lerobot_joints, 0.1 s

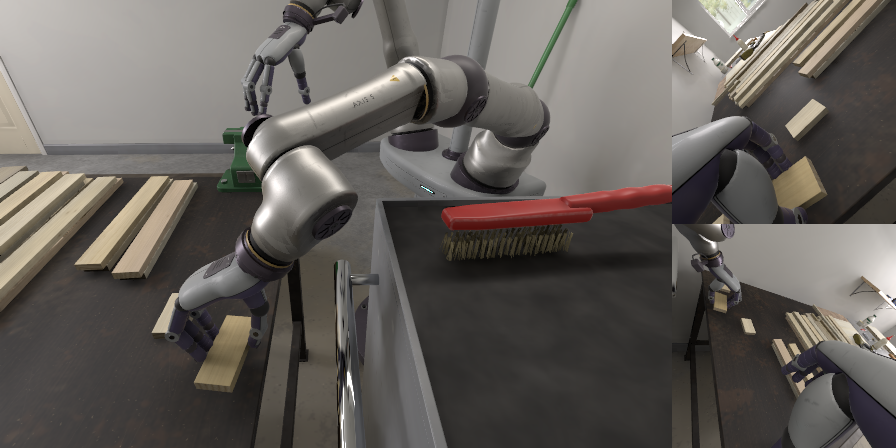R joints -38 23 112 -54 31 56, 498 0 1026, 0 0 -100, 95 32 0, 106, tips 16 -12 136, 28 115 137, 5 116 138, -18 116 134. L joints 12 60 38 6 48 -53, 721 387 832, 5 7 -100, -87 50 -1, 41, tips 17 -19 136, 25 -76 137, 5 -78 137, -14 -79 134. Camera 723 723 1214, -36 -75 -55, -90 43 0
{"right_j1.pos": -37.5, "right_j2.pos": 23.0, "right_j3.pos": 111.6, "right_j4.pos": -54.1, "right_j5.pos": 31.2, "right_j6.pos": 56.5, "right_grip.pos": 100, "right_thumb_x.pos": 16.4, "right_thumb_y.pos": -12.2, "right_thumb_z.pos": 135.7, "right_index_x.pos": 28.4, "right_index_y.pos": 114.7, "right_index_z.pos": 137.3, "right_middle_x.pos": 5.5, "right_middle_y.pos": 115.8, "right_middle_z.pos": 137.9, "right_ring_x.pos": -17.6, "right_ring_y.pos": 115.8, "right_ring_z.pos": 133.9, "left_j1.pos": 12.4, "left_j2.pos": 60.1, "left_j3.pos": 37.8, "left_j4.pos": 6.0, "left_j5.pos": 48.0, "left_j6.pos": -52.7, "left_grip.pos": 39, "left_thumb_x.pos": 17.4, "left_thumb_y.pos": -18.7, "left_thumb_z.pos": 136.4, "left_index_x.pos": 24.7, "left_index_y.pos": -75.5, "left_index_z.pos": 137.4, "left_middle_x.pos": 5.5, "left_middle_y.pos": -77.6, "left_middle_z.pos": 137.0, "left_ring_x.pos": -14.3, "left_ring_y.pos": -78.8, "left_ring_z.pos": 134.2}

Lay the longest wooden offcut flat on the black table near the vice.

{"right_j1.pos": -37.5, "right_j2.pos": 23.0, "right_j3.pos": 111.6, "right_j4.pos": -54.1, "right_j5.pos": 31.2, "right_j6.pos": 56.5, "right_grip.pos": 100, "right_thumb_x.pos": 16.4, "right_thumb_y.pos": -12.1, "right_thumb_z.pos": 135.7, "right_index_x.pos": 28.4, "right_index_y.pos": 114.7, "right_index_z.pos": 137.3, "right_middle_x.pos": 5.5, "right_middle_y.pos": 115.7, "right_middle_z.pos": 137.9, "right_ring_x.pos": -17.6, "right_ring_y.pos": 115.8, "right_ring_z.pos": 133.9, "left_j1.pos": 12.4, "left_j2.pos": 60.1, "left_j3.pos": 37.8, "left_j4.pos": 6.0, "left_j5.pos": 48.0, "left_j6.pos": -52.7, "left_grip.pos": 25, "left_thumb_x.pos": 18.6, "left_thumb_y.pos": -34.1, "left_thumb_z.pos": 133.6, "left_index_x.pos": 23.8, "left_index_y.pos": -65.8, "left_index_z.pos": 135.1, "left_middle_x.pos": 5.5, "left_middle_y.pos": -74.1, "left_middle_z.pos": 135.8, "left_ring_x.pos": -14.3, "left_ring_y.pos": -76.8, "left_ring_z.pos": 133.2}
